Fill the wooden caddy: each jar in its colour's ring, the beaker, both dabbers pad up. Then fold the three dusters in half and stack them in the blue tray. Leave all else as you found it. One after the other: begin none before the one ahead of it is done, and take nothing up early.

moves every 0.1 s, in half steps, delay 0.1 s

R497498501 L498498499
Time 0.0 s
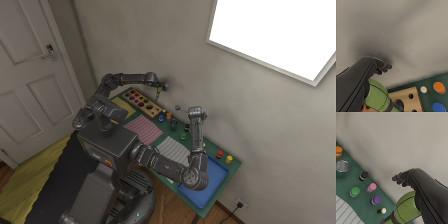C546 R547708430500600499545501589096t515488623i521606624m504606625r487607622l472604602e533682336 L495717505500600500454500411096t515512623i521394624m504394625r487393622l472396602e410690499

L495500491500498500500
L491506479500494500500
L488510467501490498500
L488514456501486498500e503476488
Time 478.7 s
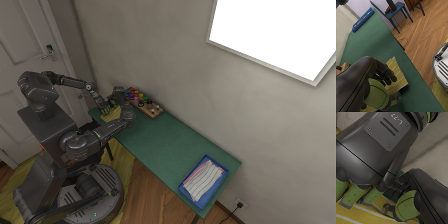C546 R399765516505600496421507561021t515529625i521565626m504565625r487566622l473568610e446711436 L385764495504600496427506568023t515473624i521434626m504434625r488433622l472431609e294705521

R501506498 L501506498
R501504498 L500504496
L500502496
hold
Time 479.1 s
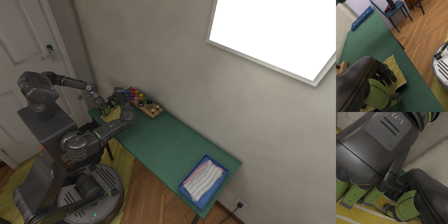C546 R399766517505600496421507561021t515529625i521565626m504565625r487566622l473568610e446712436 L385766495504600496427506568023t515473624i521434626m504434625r488433622l472431609e294705521

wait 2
R502500496 L501500498
R502504496 L501502498
L501504498
R499504497 L499504497
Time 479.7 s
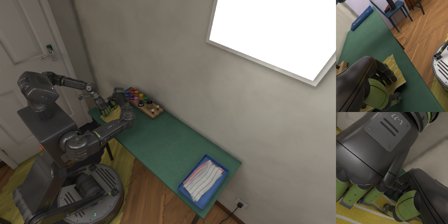C546 R399767516505600496421507561021t515529625i521565626m504565625r487566622l473568610e446712436 L385767495504600496427506568023t515473624i521434626m504434625r488433622l472431609e295706521

R499504497 L499502497
R501504498 L499502497
R502502496 L502502496
R502504496
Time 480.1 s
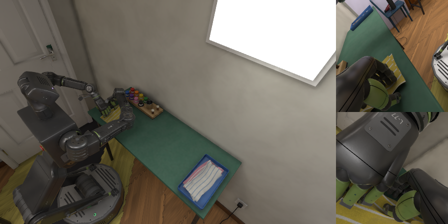C546 R399768516505600496421507561021t515529625i521564626m504565625r487566622l473568610e446713436 L385768495504600496427506568023t515473624i521434626m504434625r488433622l472431609e295706521

L501502498
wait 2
Rt500506500i500495500m500496500r500494500l500495500 Lt500493500i500506500m500505500r500505500l501506500
L499502497502500501500
Rt500506500i500494500m500495500r500494500l500494500 L502502496503500503500i500506500m500505500r500505500l500506500
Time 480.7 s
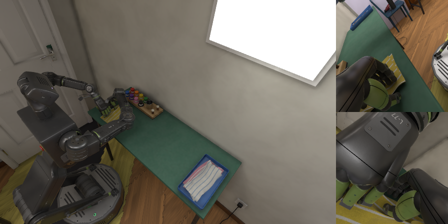C546 R399768517505600496421506561017t515532625i521563626m504563625r487563622l473565610e445713436 L385767495504600496427505568021t515472625i521437626m504436625r488436622l472434609e295706521

Rt500505500i500493499m500495500r500494500l500494500 Lt500492499i500507499m500505500r500506500l500505500
Rt500505500i500492499m500495500r500494500l500494500 L502502496t500493499m500505500l500505500
Rt500505500i500491499m500495500r500494499l500494499 Lt500494500i500506500m500505500r500506500l500506500
Rt500505500i500493500m500495500r500494499l500494499 Lt500496500i500506500m500505500r500506500l500506500
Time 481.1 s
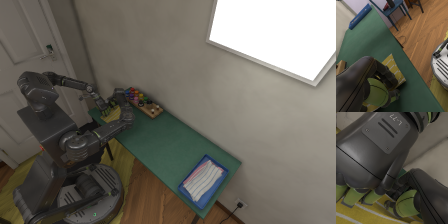C546 R399768516504600496421506561005t515538625i521557626m504557625r487555622l473558610e445713436 L385768495502600497427504568007t515464624i521442626m504443625r488442622l472441609e296706521

Rt500506500i500493500m500495500r500494500l500494500 L498504499t500496500i500507500m500505500r500506500l500506500
Rt500507500i500492499m500495500r500495500 Lt500495500i500505499m500505500r500506500l500506500
Rt499504499i500496498m500494499r500496500l500496500 Lt500495500i500503499m500505500r500506500l500505500
Rt499503498m500493499 L496504498t500493500m500505500
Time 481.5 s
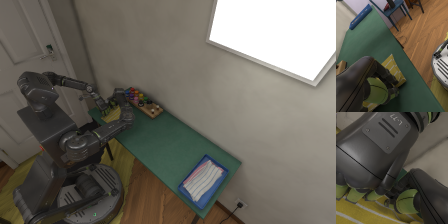C546 R399768516505600496421506561000t516539626i522555627m504553627r487549622l472551610e445713436 L386768495503600497427504568000t515462625i521446627m504448626r488450622l472449610e296706521

Rt500513496i499489497m500495498 Lt500491497i500508497m500502499
Rt502524492i498484495m501493497 Lt502479492i499514495m500505497
Rt503535486i497480492m501491495 Lt503469486i498519492m501508495
Rt503536484i497479491 Lt504467484i497519491m501509495
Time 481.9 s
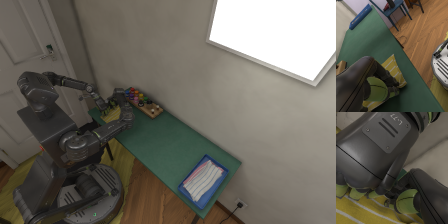C546 R399767517505600496421506561000t515540626i522552626m504552627r487547622l472549609e445713436 L385768495503600497427504568000t515461626i522449626m504450625r488453622l472451610e295706521

Rm501489494
Rt503534485i496481491m501490494 Lt504469485
Rt503533486i497482492m501490495 L498502499t503471487i498519492m500508496
R502504496t502531487 L498500499t503472487i497518492m500507496
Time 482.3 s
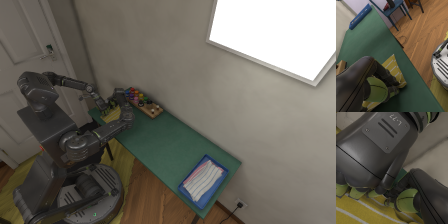C546 R399767517505600496421506561000t516540626i522552626m505553627r487547622l472549609e445713436 L385768495503600497427504568000t515460625i522448626m504450625r488453622l472451610e295706521

R502502496i497482492m500490495 L498498499t503473488i498518492
R502500496t502529488 L501496498i498517493m502507497
R500496496i497482493 L499494497t503474489m502506497
R500494496i495483493m501491495 L499492497i497516493
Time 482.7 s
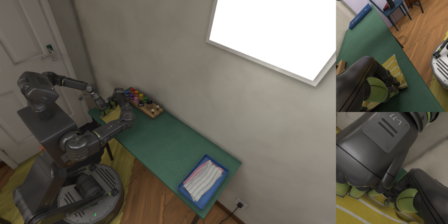C546 R399767516505600496421507561000t516542626i525552626m504550626r487547622l472549609e446712436 L385767495502600497427503568000t514460625i522449626m504450625r488453622l472451610e295706521

R500492496t501527489i494484493 L499490497
R500490496i493486494 L502490496
R501490498 L502490496
R501490498m500492496 L501490498
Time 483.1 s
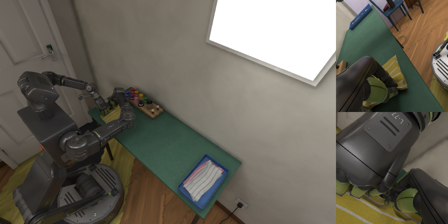C546 R399766516505600496421507561000t515543625i525551626m505551626r487547622l472549609e446712436 L385766495502600497427504568000t512461625i517449625m505449626r488453622l472451610e295705521

R501488498i494485494 L501488498
R499486497m500492497 L501486498
R499484497 L499486497
R501484498i497484493 L499486497
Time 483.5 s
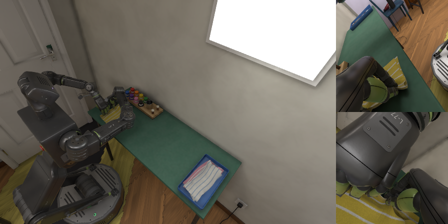C546 R399764516505600496421507561000t513543625i522551626m503550626r487547622l472549609e446711436 L385764495502600497427504568000t512461625i517449625m505449626r488453622l472451610e295704521

R502484496 L501484498
R500484496 L502484496
R499484497t503528489i494488495 L500484496
R501484498 L499484497
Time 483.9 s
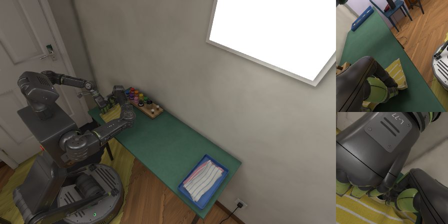C546 R399761516505600496421507561000t514542626i526547625m503551626r487547622l472549609e447709436 L385761495502600497427504568000t512461625i517449625m505449626r488453622l472451610e295703521

R501484498m502492496 L499486497
R501486498 L501486498
R501490498 L501490498
L501494498
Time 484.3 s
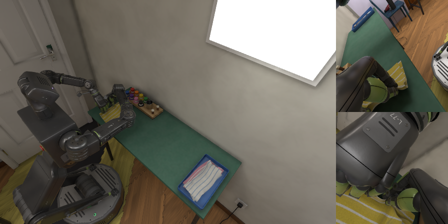C546 R399758516505600496421507561000t515543626i527548625m505551627r487547622l472549609e447708436 L385758495502600497427504568000t512461625i517449625m505449626r488453622l472451610e294703521

hold
hold
R500492496 L502494496
R502488494 L502488496
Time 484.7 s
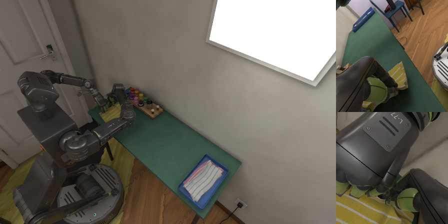C546 R399758516505600496421507561000t515543626i527548625m505551627r487547622l472549609e447708436 L385757495502600497427504568000t512461625i517449625m505449626r488453622l472451610e294702521

R504484495 L502484496
R505482493 L502484494
R503478493 L502482494
R503478493 L502478494
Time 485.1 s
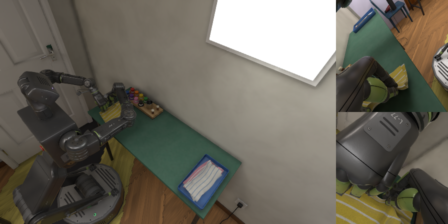C546 R400754515505600496421507561000t515543626i527548625m505551627r487547622l472549609e448706436 L386754495502600497427503568000t512461625i517449625m505449626r488453622l472451610e295702522

R505476493 L504476495
R505476493 L504476495
R505476493 L503478493
R506476492 L503478493
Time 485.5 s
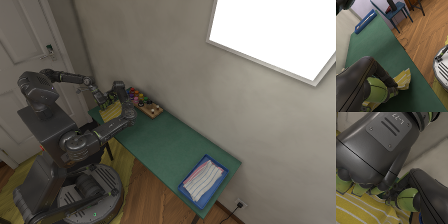C546 R401749514505600496421507561000t515543626i527548625m505551627r487547622l472549609e449704435 L386749494502600497427504568000t512461625i517449625m505449626r488453622l472451610e295700522

R506474492501500503500 L505476493
R508474492 L505476493502498501500
R508476492502498501500e509482495 L505478493
R507476490e509484495 L505478493502498501500t506474490e506486502
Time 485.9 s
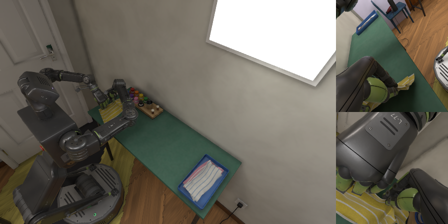C546 R403744513504600497420505560000t515543626i527548625m505551627r487547622l472549609e452701434 L388744493502600498426503567000t512461625i517449625m505449626r488453622l472451610e297699522

R508476490502498501500e506494496 L505478493
R508476490501498503500e507492494 L508476492500496500500
R508478490 L508478492
R508478490 L506478492
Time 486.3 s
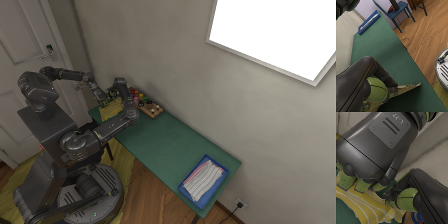C546 R404740512503600497420504559000t515543626i527548625m505551627r487547622l472549609e453699432 L389740492502600498425503566000t512461625i517449625m505449626r488453622l472451610e298696523

R509478489502498501500 L507478490502500501500
R512478488 L509480489
R512480488 L509480489
R512480488 L509480489499498502500
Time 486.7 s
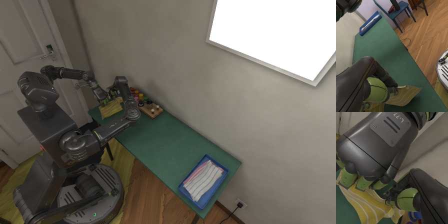C546 R406736510503600498419503559000t515543626i527548625m505551627r487547622l472549609e456698430 L390736491502600499425502566000t512461625i517449625m505449626r488453622l472451610e300694524

R511482489 L509482489
R511484489 L511484489
R509486489 L508486490
R508486490 L506488492
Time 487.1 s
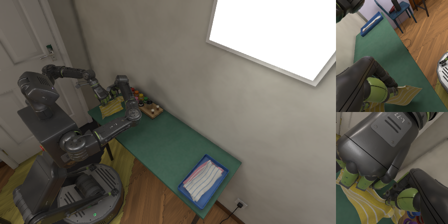C546 R409732508503600498419503559000t515543626i527548625m505551627r487547622l472549609e457696429 L393733489501600499424502565000t512461625i517449625m505449626r488453622l472451610e303693524

R508488492 L506490492
R506490492 L505492493
L502494494
R502496496
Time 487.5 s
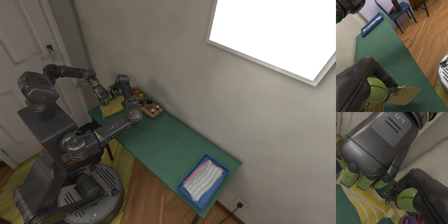C546 R410731507503600498419503559000t515543626i527548625m505551627r487547622l472549609e458696428 L394732488501600499424501565000t512461625i517449625m505449626r488453622l472451610e305692524

hold
hold
hold
hold
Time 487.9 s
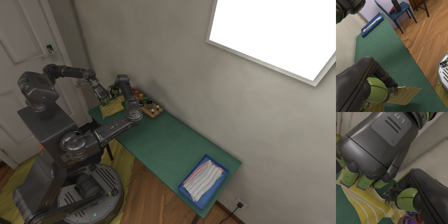C546 R410731507503600498419503559000t515543626i527548625m505551627r487547622l472549609e458696428 L393732488501600499424502565000t512461625i517449625m505449626r488453622l472451610e305692524

hold
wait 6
B500498500
B500492500
B500484500
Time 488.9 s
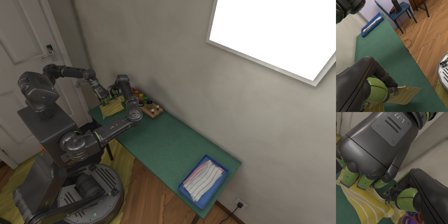C546 R410731507503600498419504559000t515543626i527548625m505551627r487547622l472549609e459696427 L394732488501600499424502565000t512461625i517449625m505449626r488453622l472451610e306692523

B500476500
B501467500
B501459500
B501453500
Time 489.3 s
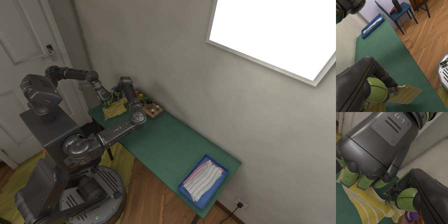C546 R419731499503600498419504559000t515543626i527548625m505551627r487547622l472549609e470696418 L403732480501600499424502565000t512461625i517449625m505449626r488453622l472451610e317692515

B500448500
B500442500
B501438500
B501434500
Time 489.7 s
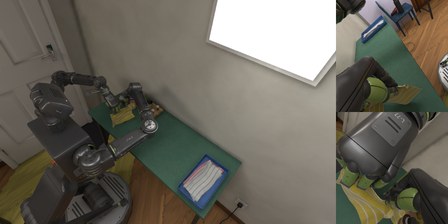C546 R437731483503600498419504559000t515543626i527548625m505551627r487547622l472549609e489696402 L421732464501600499424502565000t512461625i517449625m505449626r488453622l472451610e335692498

B501432500
L501498498 B501430500
B501430500
B501430500
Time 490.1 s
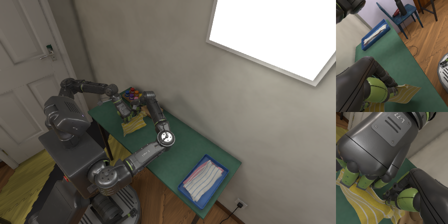C546 R460731464503600498419503559000t515543626i527548625m505551627r487547622l472549609e512696382 L444732445501600499424502565000t512461625i517449625m505449626r488453622l472451610e358692479

B501433500
B501436500
B501439501
B501444501
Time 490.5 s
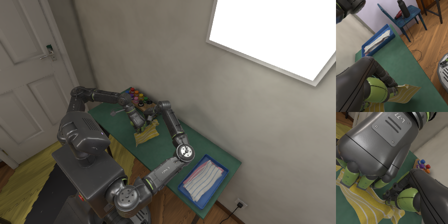C546 R483731445503600498419503559000t515543626i527548625m505551627r487547622l472549609e533696364 L466732426501600499424501565000t512461625i517449625m505449626r488453622l472451610e379692460

B500450500
B500456499
B501463500
B501471500
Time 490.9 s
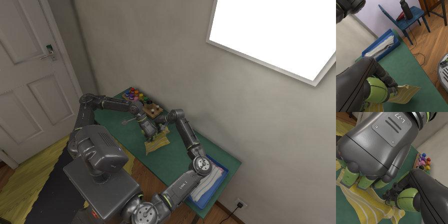C546 R499731431502600498419503559000t515543626i527548625m505551627r487547622l472549609e548696351 L482732412501600499424501565000t512461625i517449625m505449626r488453622l472451610e394692447

B500479500
B500487500
hold
hold
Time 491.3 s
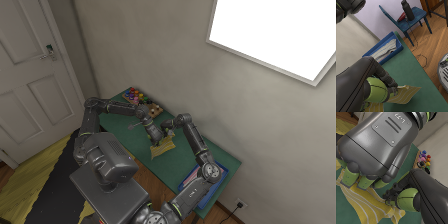C546 R505731425502600498419503559000t515543626i527548625m505551627r487547622l472549609e553696347 L489731406501600499424501565000t512461625i517449625m505449626r488453622l472451610e399692443

B500500500
hold
hold
hold
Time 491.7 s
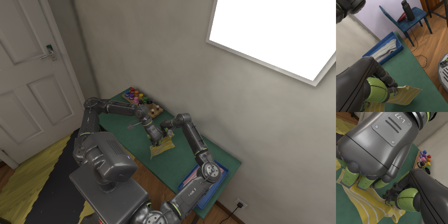C546 R505731426503600498419503559000t515543626i527548625m505551627r487547622l472549609e553696347 L488732407501600499424502565000t512461625i517449625m505449626r488453622l472451610e399692443

hold
hold
hold
hold
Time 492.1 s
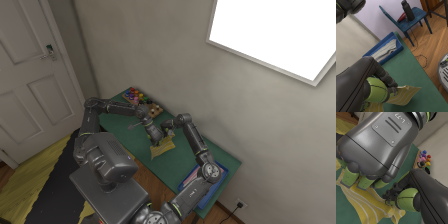C546 R505731426503600498419503559000t515543626i527548625m505551627r487547622l472549609e553696347 L488732407501600499424502565000t512461625i517449625m505449626r488453622l472451610e399692443

hold
hold
hold
hold
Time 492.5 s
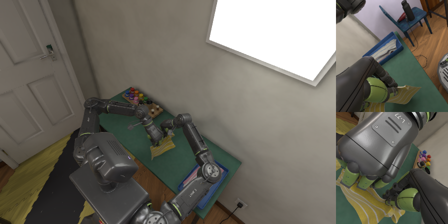C546 R505731426503600498419503559000t515543626i527548625m505551627r487547622l472549609e553696347 L488732407501600499424502565000t512461625i517449625m505449626r488453622l472451610e399692443

hold
hold
hold
hold
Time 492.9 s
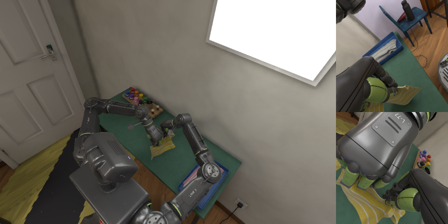C546 R505731426503600498419503559000t515543626i527548625m505551627r487547622l472549609e553696347 L488732407501600499424502565000t512461625i517449625m505449626r488453622l472451610e399692443

hold
hold
hold
hold
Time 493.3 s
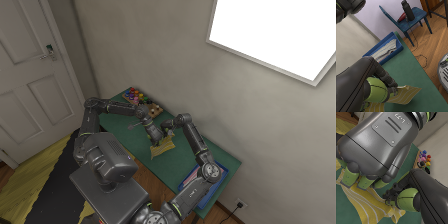C546 R505731426503600498419503559000t515543626i527548625m505551627r487547622l472549609e553696347 L488732407501600499424502565000t512461625i517449625m505449626r488453622l472451610e399692443

hold
hold
R507498494 L507498494
R515498491 L515498491
R520498489 L520498489
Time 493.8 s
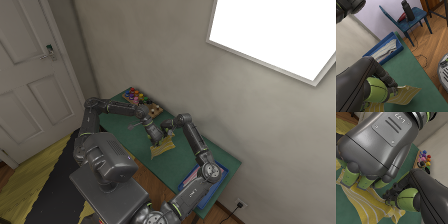C546 R505731425503600498419503559000t515543626i527548625m505551627r487547622l472549609e554696346 L489732406501600499424502565000t512461625i517449625m505449626r488453622l472451610e401692443

R522498490 L522498490
R524498490 L522498490
R524498489 L524498489
R527498488 L527498488
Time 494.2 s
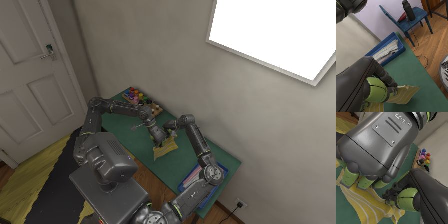C546 R511731423503600498419503559000t515543626i527548625m505552627r487547622l472549609e556697343 L495732404501600499424501565000t512461625i517449625m505449626r488453622l472451610e407692444

R528498486 L528498486
R530498486 L530498486
R530498486 L530498486
R530498486 L529498488
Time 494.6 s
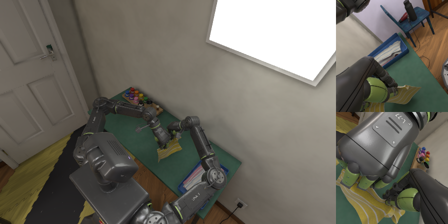C546 R517731421502600498419503559000t515543626i527548625m505551627r487547622l472549609e559697340 L500732402501600499424501565000t512461625i517449625m505449626r488453622l472451610e414692444

R530498486 L529498488
R530500486 L530498486
R527500488 L528500486e529490497
R527502488e510498487 L527502488e531496498
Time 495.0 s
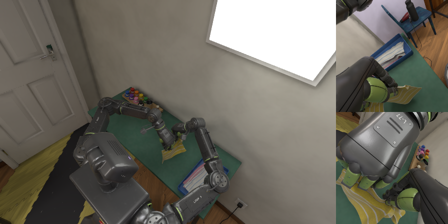C546 R523732419502600498419503559000t515543626i527548625m505552627r487547622l472549609e561698337 L507732400501600499424501565000t512461625i517449625m505449626r488453622l472451610e421691444

R527504488 L527504488e532504496
R529506488 L527508488e528504496
R528512490 L528510490
R526512489 L526510489
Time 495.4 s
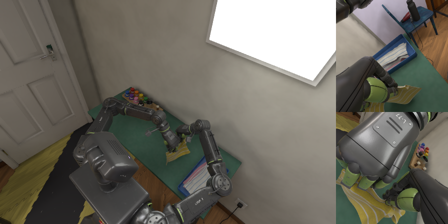C546 R529733417502600498419503559000t515543626i527548625m505552627r487547622l472549609e563699334 L513734398501600499424501565000t512461625i517449625m505449626r488453622l472451610e427692443

R524510489 L524510490
R519516491 L519516491
R513522495 L516522494
R504526500 L505526498
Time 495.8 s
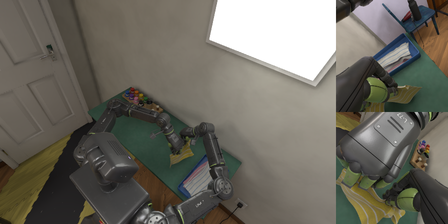C546 R534737415502600498419503559000t515543626i527548625m505552627r487547622l472549609e564701331 L518737396501600499424501565000t512461625i517449625m505449626r488453622l472451610e432694442

R497526503 L497526501
R487524505 L487524505
R480520507 L479522509
R476516510 L476516510
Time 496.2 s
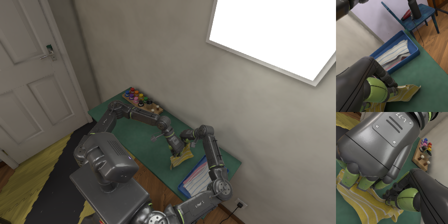C546 R533743416502600498419503559000t515543626i527548625m505551627r487547622l472549609e563704332 L517743397501600499424501565000t512461625i517449625m505449626r488453622l472451610e429697442

R474514511 L476514510
R474510511 L473512512
R473506512 L471508512
R471506512 L473506512e472500504
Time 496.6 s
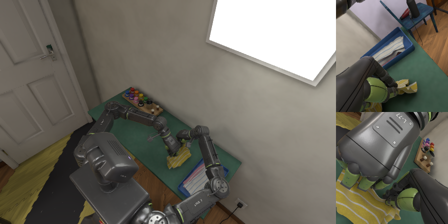C546 R528746419502600498419503559000t515543626i527548625m505551627r487547622l472549609e561706335 L512746400501600499424501565000t512461625i517449625m505449626r488453622l472451610e423699443

R472506510 L472506510e475498503
R472506510e489498515 L472506510e472500504
R473506512 L471506512
R473504512 L471506512
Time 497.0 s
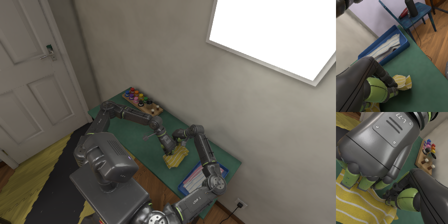C546 R522748422502600498419503559000t515543626i527548625m505551627r487547622l472549609e558706339 L506748403501600499424502565000t512461625i517449625m505449626r488453622l472451610e416699444

R472506510 L474506511
R472506510 L474506511
R472506510 L472506510
R474504511 L472504510
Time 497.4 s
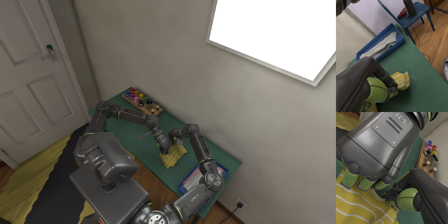C546 R516750425503600498419503559000t515543626i527548625m505551627r487547622l472549609e555707342 L500750406501600499424502565000t512461625i517449625m505449626r488453622l472451610e410700444

R474504511 L474504511
R474506511 L473508512
R474508511 L474510511
R474510511 L475510509
